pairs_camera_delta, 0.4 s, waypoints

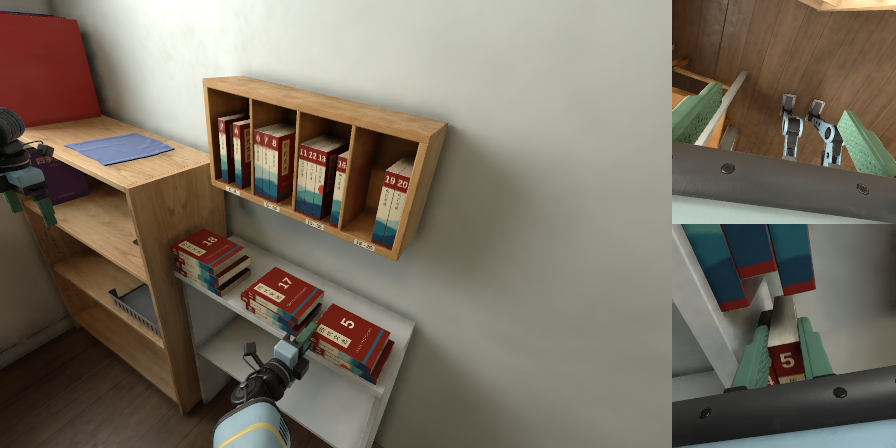R -60 270 794, 49 -40 77, 12 -85 -51, 26. L -729 -25 770, -12 85 52, 92 28 -25, 110. Base. Camera 685, 12 -85 -52

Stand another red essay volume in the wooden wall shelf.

R: position x=-4 y=-9 z=-12 grip=-26 | L: position x=+0 y=+0 z=+0 | base forward=+0 left=+0 turn_left=+0.0
